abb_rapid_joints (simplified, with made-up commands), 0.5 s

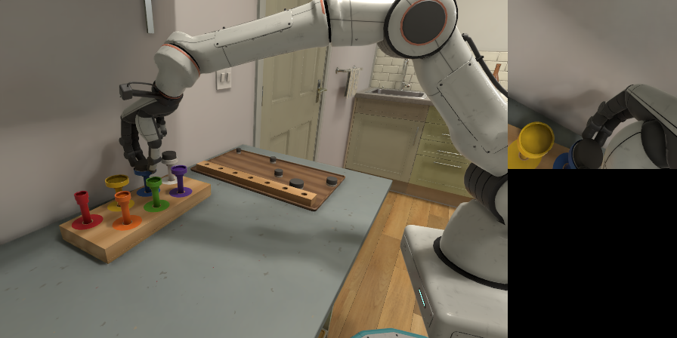R joints -5 36 70 -40 48 32, 844 22 976, 6 -1 -100, 91 -41 6, 39, tips 19 37 175, 34 97 177, 9 98 176, -15 61 80, -31 59 73. Torso joints 442. Base. Camera 405 593 1248, 24 -89 -39, -96 -27 3
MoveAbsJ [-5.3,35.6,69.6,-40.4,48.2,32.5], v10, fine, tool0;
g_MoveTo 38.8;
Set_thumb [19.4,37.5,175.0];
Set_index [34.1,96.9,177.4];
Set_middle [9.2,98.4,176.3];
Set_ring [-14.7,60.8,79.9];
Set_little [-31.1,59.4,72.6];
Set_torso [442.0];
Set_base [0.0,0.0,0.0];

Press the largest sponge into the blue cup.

MoveAbsJ [-5.3,35.4,67.9,-39.7,51.8,29.3], v20, fine, tool0;
g_MoveTo 24.3;
Set_thumb [24.0,67.0,167.6];
Set_index [31.8,82.5,173.6];
Set_middle [8.8,83.2,172.3];
Set_ring [-14.2,60.4,79.2];
Set_little [-30.2,59.3,72.9];
Set_torso [440.2];
